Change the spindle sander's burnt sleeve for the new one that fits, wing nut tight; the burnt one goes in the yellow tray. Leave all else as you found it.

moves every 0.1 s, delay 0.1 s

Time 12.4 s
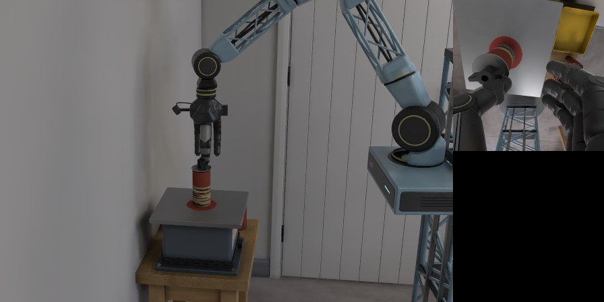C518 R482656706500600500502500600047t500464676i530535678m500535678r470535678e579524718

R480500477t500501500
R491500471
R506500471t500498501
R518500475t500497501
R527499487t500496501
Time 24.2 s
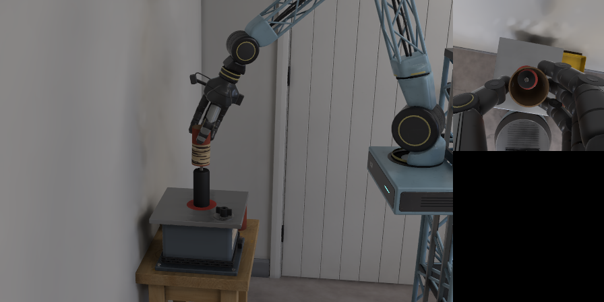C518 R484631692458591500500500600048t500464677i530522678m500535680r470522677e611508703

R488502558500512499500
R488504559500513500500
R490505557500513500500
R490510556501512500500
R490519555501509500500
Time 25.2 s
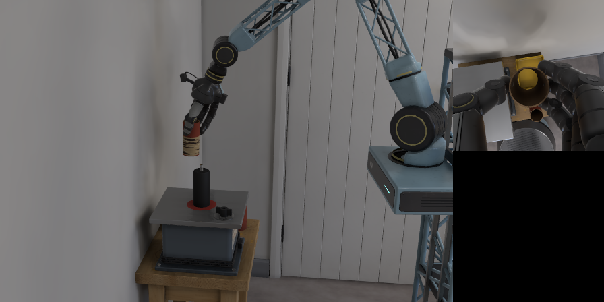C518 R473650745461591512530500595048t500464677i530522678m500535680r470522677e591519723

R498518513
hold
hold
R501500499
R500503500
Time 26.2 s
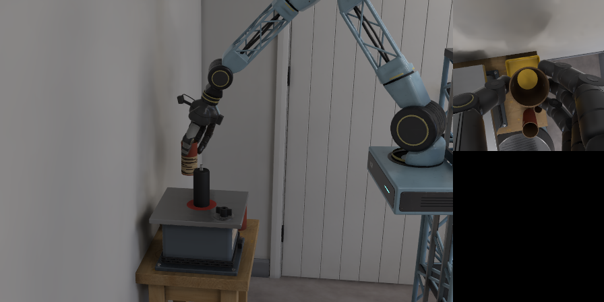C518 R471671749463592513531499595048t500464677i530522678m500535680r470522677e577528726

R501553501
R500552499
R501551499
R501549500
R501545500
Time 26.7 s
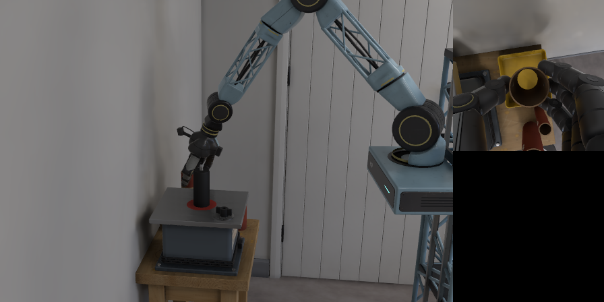C518 R471701749463592513531499595048t500464677i530522678m500535680r470523677e560542725

R501531500
R501517500
R500508500
R500507500
hold
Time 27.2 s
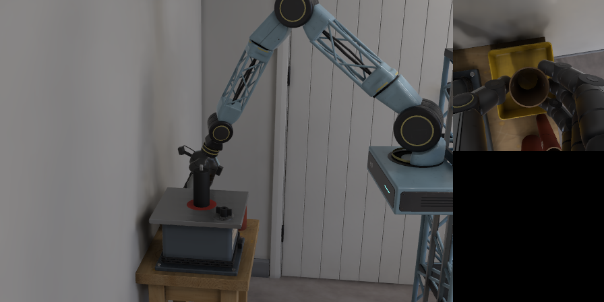C518 R471711749463592513531499595048t500464677i530522678m500535680r470522677e553548724

hold
Rt500502499i500501500r500500501
Rt500503499r500500502
Rm500494499r500500501
Rt500502500m500498500r500499500
R500500500t500501500i500499500m500501500r500499498
Rt500501500i500500499r500500499
Rt500499500i500501500m500501500r500501499
Rm500501500
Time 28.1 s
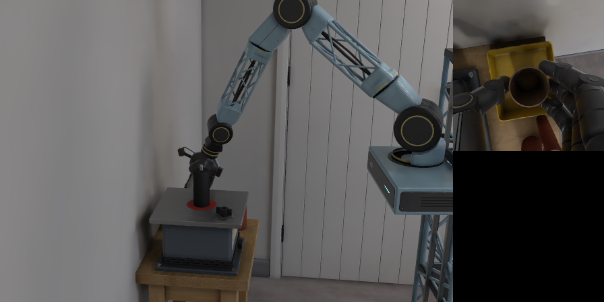C518 R471711749463592513531499595052t500462677i530524678m500537680r470524678e553548723

Rt500497500i500503500m500503500r500503500
Rt500493500i500510500m500506499r500510500
R500498500t500490499i500515500m500507499r500515500
R500491500t500490499i500517500m500508498r500517500
R500483500t500491499i500515500m500507499r500514500
R501470499t500495500m500504499
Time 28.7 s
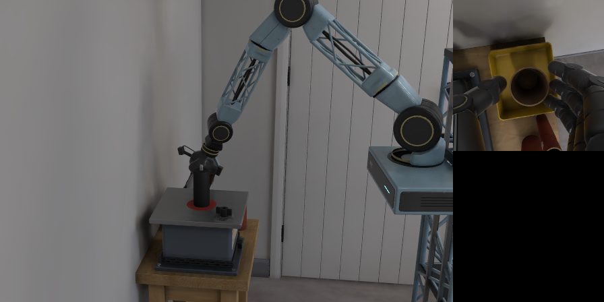C518 R471706749463592513531499595073t500450676i530543678m500547678r470543678e555546724

R505462498500501499500t500498500m500501500
R523466494499506499500t500501500r500502500
R544479489498512498500t500502500
R558491485498516498500
R562497484499517498500
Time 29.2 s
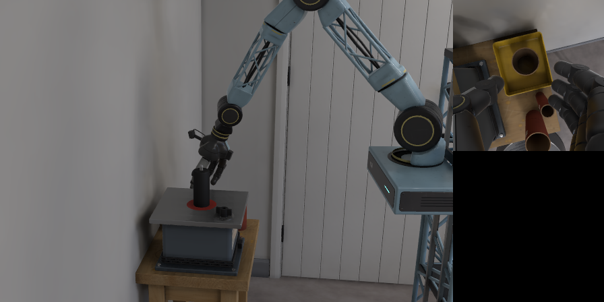C518 R490694745467593517547500588073t500451676i530546678m500547678r470546678e567532714

R563501485499518497500
R560502486498519497500
R544506490498522497500
R525510494498523496500e491504475
R509509497499516497500e490506486
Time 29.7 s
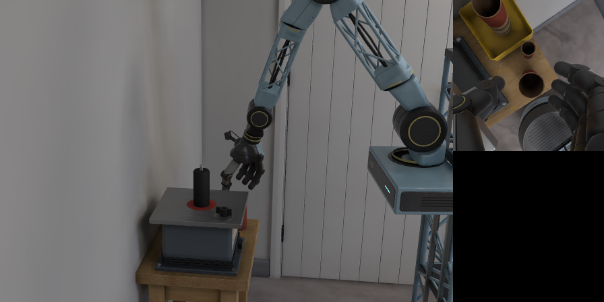C518 R512696740477595523573501568073t500451676i530547678m500547678r470546678e570527697

R503504500500507498500e495504493
Re498501497
hold
hold
R501510500
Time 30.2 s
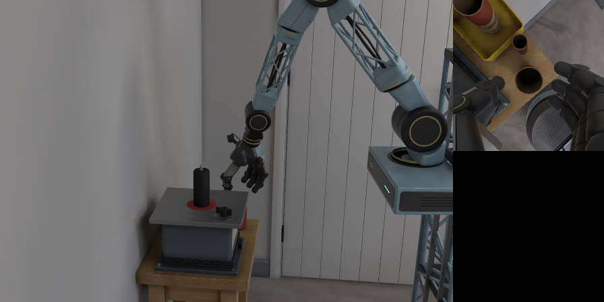C518 R513697740480595524577500563073t500451676i530547678m500547678r470546678e569528695

R501520500
R500525500
R500523500
R501521500
R501520501
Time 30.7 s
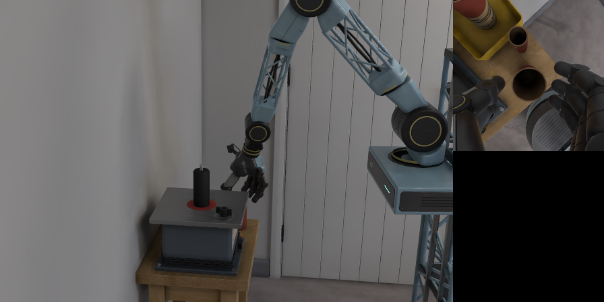C518 R513710740481595524577500563073t500451676i530547678m500547678r470546678e559536694

R500513501
hold
hold
hold
Rt500511500i500492500m500492500r500493500
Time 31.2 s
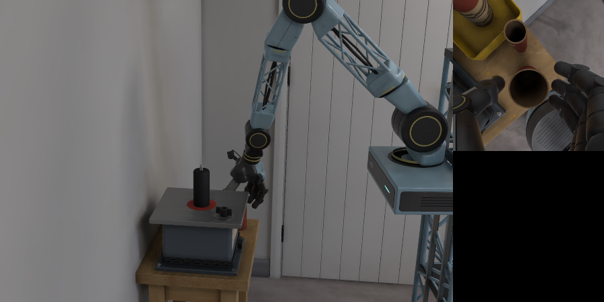C518 R513712741480595524577500563072t500451676i530546678m500547678r470546678e556538694

Ri500494500m500493500r500495501
Rt500511500i500494500m500493500r500495501
Ri500494501m500494500r500495501
Rm500494500r500494500
Ri500494500m500494500r500494500
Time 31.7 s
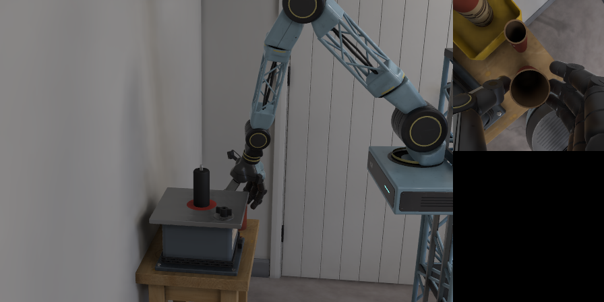C518 R513712741480595524577500563052t500462676i530538679m500538678r470538679e556538694

Rt500502500i500493500m500494500r500494500
Rt500503500i500493500m500494500r500494500
Rt500504499i500494500m500494500r500494500
Rt500506499i500493500r500494500
Rt500507498i500493499r500494499
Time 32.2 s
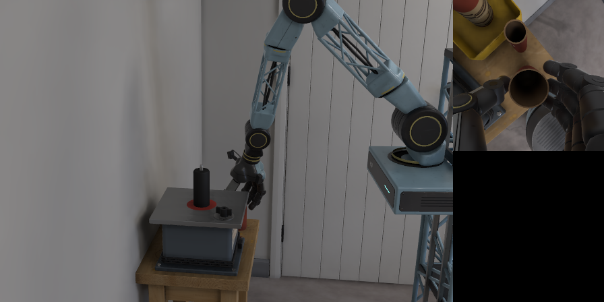C518 R513712741481595524577500563050t500463676i530528679m500536679r470529679e556538694

Rt500507498i500494499m500494499r500493499
R500499500
R500493500
R500485500
R500472500
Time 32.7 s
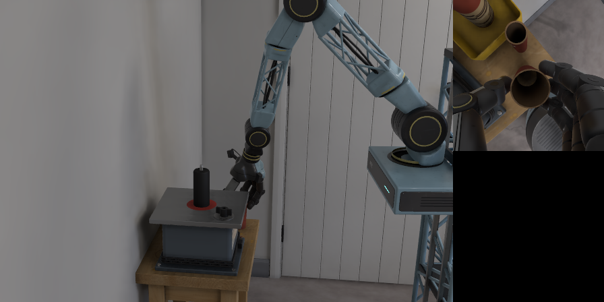C518 R513707741480595524577500563049t500464675i530523678m500536679r470524678e559536694

R501460500
R500448500
R500440500
R500436500
R499436499
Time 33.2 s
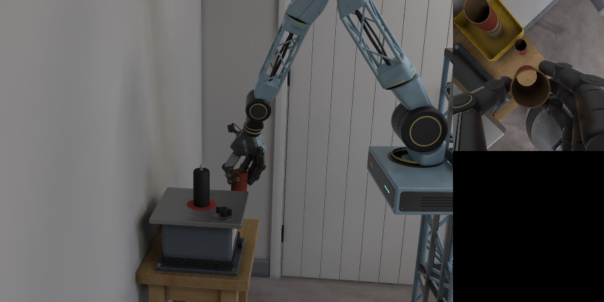C518 R513678740480595524577500563049t500464675i530523678m500536679r470524678e583519694

R496438493500497499500e554474502
R491441485500493499500
R484447475500487500500
R478454464499483500500
R474458459500481499500
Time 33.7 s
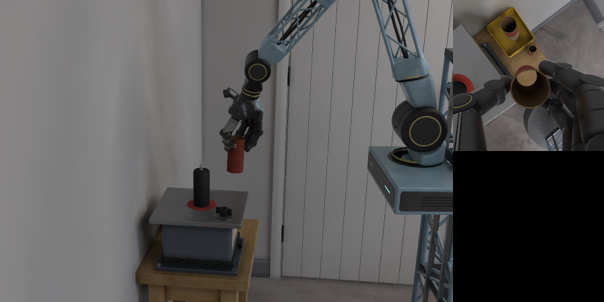C518 R507652730476595521566500575049t500464675i530523678m500536679r470524678e606509695

R473460458500480499500
R473462457499479500500
R472464456499479500500
R470473453499479500500
R468484449499479500500
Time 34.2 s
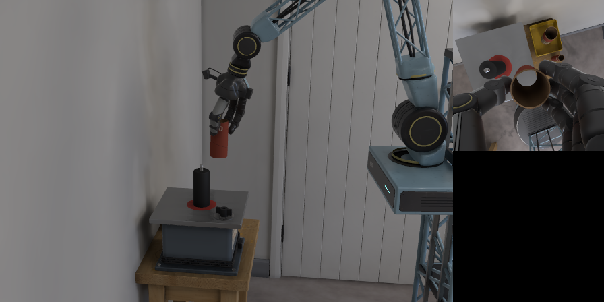C518 R492633704471595510530499595049t500464675i530523678m500536679r470524678e612507692

R470498451499481500500
R475507458499484500500
R485514476500491501500
R494517492500497501500
R500511499
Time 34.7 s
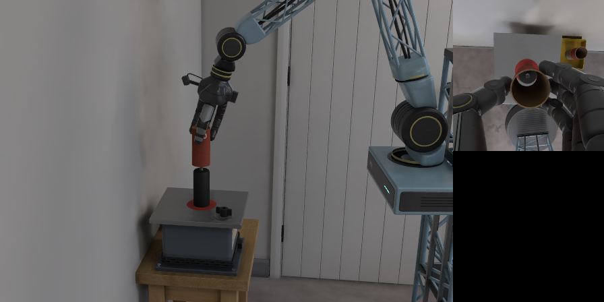C518 R484638689470595505512499599049t500464675i530523678m500536679r470524678e603510690

hold
R500500500
hold
hold
hold
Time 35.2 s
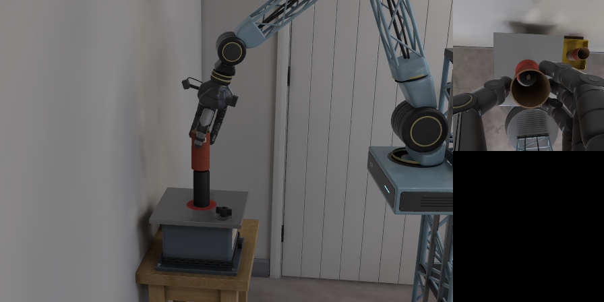C518 R484638689469595504512500599049t500464675i530523678m500536679r470524678e602510690

R501501500502500499500
R501503500503500498500
R500506500503500499500
R500509500
R500510500
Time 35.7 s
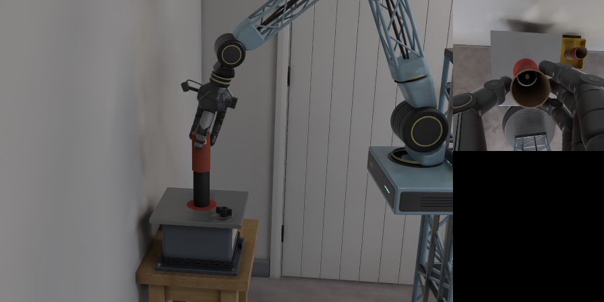C518 R484641689471595508512496599049t500464675i530523678m500536679r470524678e601511689

R500513500
R500521500
R500529500
R500533500
R501534500
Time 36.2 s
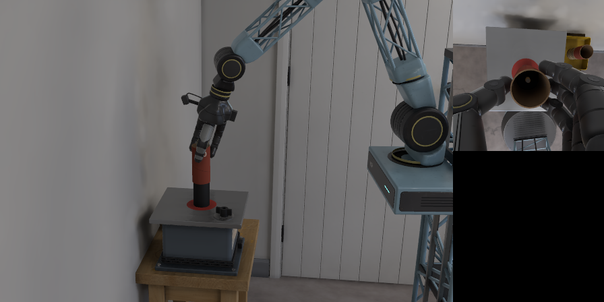C518 R484654689471595508512496599049t500464675i530523678m500536679r470524678e594513688

R501533500500500500500
R500532500
R500524500
R501514500
R501509500t500499501r500498500e494503503
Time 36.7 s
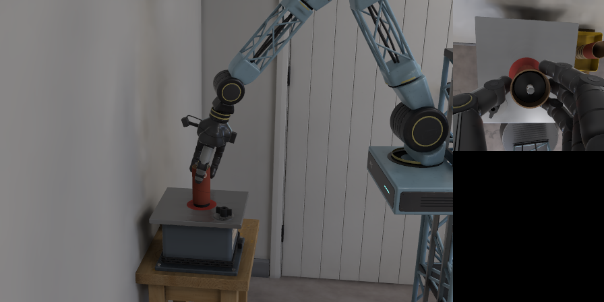C518 R484667689471595508512496599049t500464675i530523678m500536679r470524678e585518686

R500508500t500498501r500496500
R499505501r500495500
R500502500t500500501
Rt500502500
Rt500504499r500498499
Rt500502499m500496499r500501500
